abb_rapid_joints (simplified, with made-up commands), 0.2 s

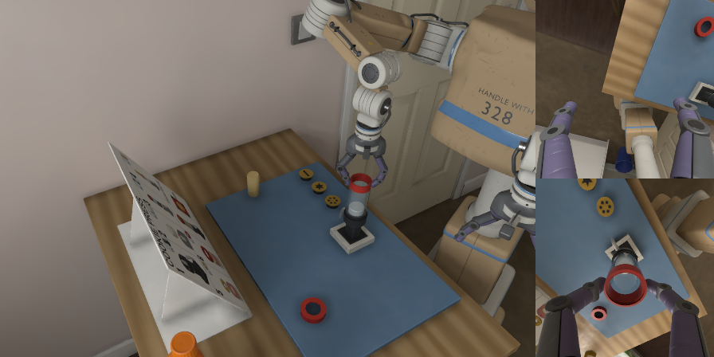R joints 118 42 -119 130 -70 9 52, 305 -278 229, 0 1 -100, -54 84 0, 46, tips 0 -31 145, 0 32 146. L joints 127 -5 -124 76 -62 45 -99, 427 78 328, 0 0 -100, 0 -100 0, 126, tips 0 75 146, 0 -74 147. Torso joints 742. Base. Camera 1100 98 978, -57 -50 -65, -64 76 -2
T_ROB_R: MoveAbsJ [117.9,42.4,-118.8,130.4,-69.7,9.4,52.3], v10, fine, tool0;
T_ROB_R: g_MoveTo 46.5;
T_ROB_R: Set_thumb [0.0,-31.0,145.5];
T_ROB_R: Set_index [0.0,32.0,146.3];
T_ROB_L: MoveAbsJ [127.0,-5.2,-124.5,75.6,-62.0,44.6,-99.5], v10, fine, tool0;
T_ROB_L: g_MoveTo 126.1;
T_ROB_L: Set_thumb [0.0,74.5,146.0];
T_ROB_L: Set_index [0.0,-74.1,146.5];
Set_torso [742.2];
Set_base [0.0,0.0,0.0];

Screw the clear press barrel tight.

T_ROB_R: MoveAbsJ [118.0,41.9,-118.4,130.4,-70.2,9.6,56.7], v10, fine, tool0;
T_ROB_R: g_MoveTo 31.1;
T_ROB_R: Set_thumb [0.0,5.2,129.9];
T_ROB_R: Set_index [0.0,-18.3,120.4];
